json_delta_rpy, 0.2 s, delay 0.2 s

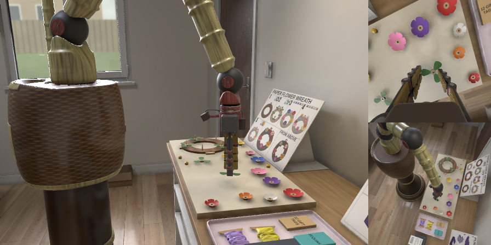R 464 -382 81, 1 -1 -100, -57 -82 0, 48. Base. Camera -34 -1180 445, 38 90 -22, 92 -39 -2

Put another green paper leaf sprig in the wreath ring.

{"arm": {"position": {"x": 10.9, "y": 44.2, "z": 0.5}, "rotation": {"roll": -0.3, "pitch": -0.2, "yaw": 0.4}, "grip": 0.35}}
